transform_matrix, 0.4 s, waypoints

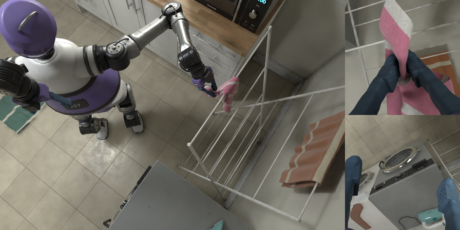R 303 57 1396, 0 0 -100, 0 100 0, 100. L 266 647 1170, 47 48 -74, -70 71 0, 2. Camera 609 413 2104, -28 4 -96, 17 99 -1
right matrix: -1.000 0.000 0.000 0.303 0.000 1.000 0.002 0.057 0.000 0.002 -1.000 1.396; gripper: 0.100
left matrix: -0.527 -0.705 0.475 0.266 -0.520 0.710 0.475 0.647 -0.672 0.003 -0.741 1.170; gripper: 0.002

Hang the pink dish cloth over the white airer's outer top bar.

left matrix: -0.520 -0.702 0.488 0.266 -0.511 0.713 0.480 0.647 -0.684 0.000 -0.729 1.170; gripper: 0.042
